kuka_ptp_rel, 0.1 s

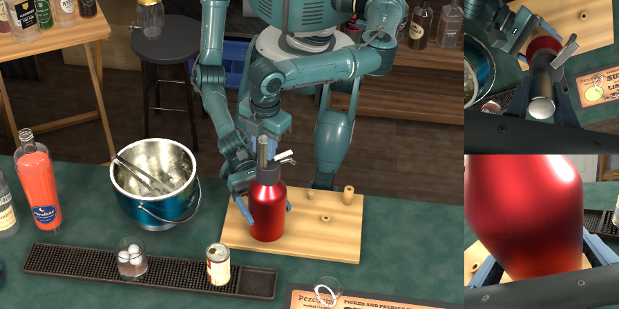R joints 26 -3 -35 75 -140 26 -28, 587 110 83, 66 70 -26, 73 -69 0, 90. L joints 99 12 -84 52 -88 101 -158, 588 94 289, 0 0 -100, 33 94 0, 29. Torso joints 373. Base. Camera 1748 482 1467, -67 -27 -70, -36 93 -1

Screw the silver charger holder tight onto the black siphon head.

R: PTP_REL {A1 -0.03, A2 -0.02, A3 0.03, A4 0.03, A5 -0.08, A6 0.03, A7 0.03}
R: GRIP(110.0)
L: PTP_REL {A1 -0.02, A2 0.01, A3 -0.01, A4 -0.03, A5 -0.02, A6 -0.02, A7 -0.05}
L: GRIP(48.5)
